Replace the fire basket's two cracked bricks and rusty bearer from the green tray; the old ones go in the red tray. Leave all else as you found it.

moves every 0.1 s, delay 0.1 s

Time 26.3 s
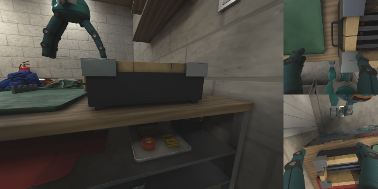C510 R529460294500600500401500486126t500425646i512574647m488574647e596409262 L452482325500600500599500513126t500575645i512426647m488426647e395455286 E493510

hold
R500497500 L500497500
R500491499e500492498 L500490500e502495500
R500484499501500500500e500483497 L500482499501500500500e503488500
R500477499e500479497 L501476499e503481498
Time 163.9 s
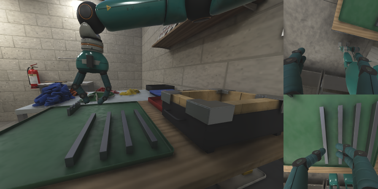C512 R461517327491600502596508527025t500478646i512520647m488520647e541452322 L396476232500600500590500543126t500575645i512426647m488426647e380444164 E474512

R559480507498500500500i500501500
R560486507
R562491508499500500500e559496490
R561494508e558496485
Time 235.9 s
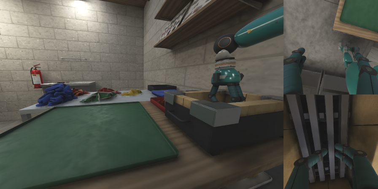C512 R578529338503599489525488404018t500483644i512518646m488518647e621451289 L396477232500600500590500543126t500575645i512426647m488426647e381445163 E474512

R500469499t500498501
R500478500i500501500
R501489500i500501500
hold
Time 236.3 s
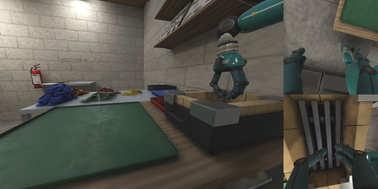C512 R578517338503599489525489404020t500481645i512518646m488519647e622449287 L396477232500600500590500543126t500575645i512426647m488426647e381445163 E474512

R500500500
hold
R500498500t500495500i500504500m500504500
R500489500t500487500i500512500m500512500
R499478500501502500500t500480500i500520500m500520500
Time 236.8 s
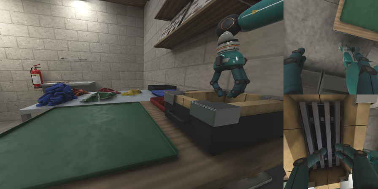C512 R578516338503599489525488404025t500478645i512521647m488521647e622449286 L396477232500600500590500543126t500575645i512426647m488426647e381445163 E474512

R498465497502508500500t500475500i500525500m500525500
R496455494503515500500t500474500i500527500m500527500
R494452490506524500500t500474500i500528500m500527499
R493458489507528500500t500473500i500525500m500527499
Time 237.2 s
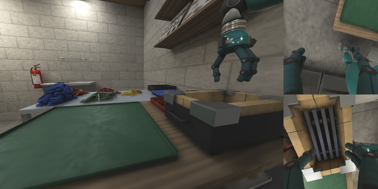C512 R577499336501600493508493401084t500449646i512550647m488550648e623447284 L396477232500600500590500543126t500575645i512426647m488426647e381445163 E474512

R495468490506524501500t500483500i500520499m500516500
R496478493504518501500i500511499m500511499
R498489497501509500500t500496499
R499498500500503500500
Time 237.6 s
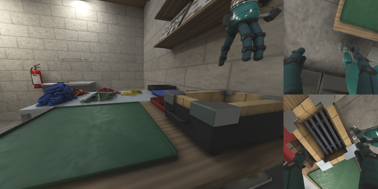C512 R575487333500600501476501403126t500428646i512574647m488572647e625444279 L396477232500600500590500543126t500575645i512426647m488426647e381445163 E474512

hold
R500500500
hold
R500500500
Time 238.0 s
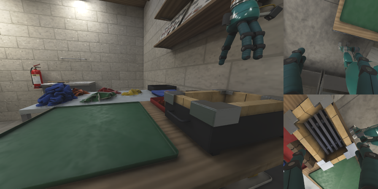C512 R575487333499600501475501403126t500425645i512574646m488573646e625444279 L396477232500600500590500543126t500575645i512426647m488426647e381445163 E474512

hold
hold
hold
hold
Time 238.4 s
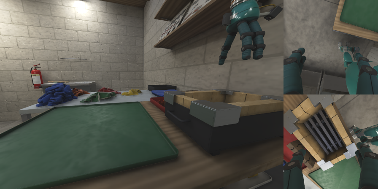C512 R575487333499600501475501403126t500425645i512574646m488573646e625444279 L396477232500600500590500543126t500575645i512426647m488426647e381445163 E474512

hold
hold
hold
hold
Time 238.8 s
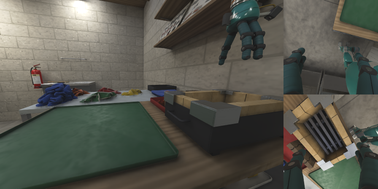C512 R575487333499600501475501403126t500425645i512574646m488573646e625444279 L396477232500600500590500543126t500575645i512426647m488426647e381445163 E474512

done
